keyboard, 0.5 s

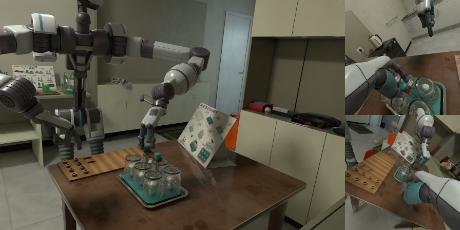R -392 378 848, 0 100 -1, 84 1 54, 0, tips 44 96 117, 40 136 150, 7 50 80. L -80 396 1013, -2 100 -5, 20 5 98, 0, tips 3 -44 153, 41 -74 155, 9 -55 87. Base. Camera 572, 2 24 97, 100 -7 0

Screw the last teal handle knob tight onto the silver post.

L> z11 thumb 19 5 -1 index -17 -5 -1
